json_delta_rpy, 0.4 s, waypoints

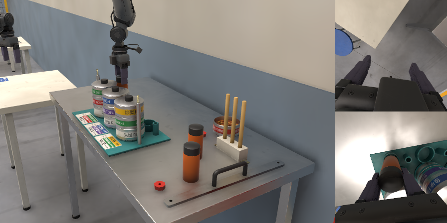R 344 -393 156, 0 0 -100, -45 -90 0, 51. L 257 296 179, 0 0 -100, 0 -100 0, 94. Base. Camera -748 -1339 583, 78 50 -38, 54 -84 0

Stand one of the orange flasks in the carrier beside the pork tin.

{"right": {"position": {"x": 0.5, "y": -0.2, "z": -22.9}, "grip": 0.44}, "left": {"position": {"x": 0.7, "y": -0.2, "z": 0.0}}, "base": {"forward": 0.2, "left": -0.3, "turn_left": 0.0}}
